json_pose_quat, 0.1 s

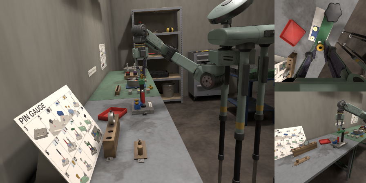R 654 29 244, 0 0 -100, -91 -42 0, 22. Base. Camera 585 1281 446, 8 -97 -25, -100 -7 -7
{"arm": {"position": [0.654, 0.029, 0.244], "rotation": [0.000, -0.841, 0.541, 0.000], "gripper": 0.022}, "base": [0.000, 0.000, 0.000]}

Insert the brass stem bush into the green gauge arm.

{"arm": {"position": [0.655, 0.030, 0.239], "rotation": [0.001, -0.841, 0.541, 0.000], "gripper": 0.012}}
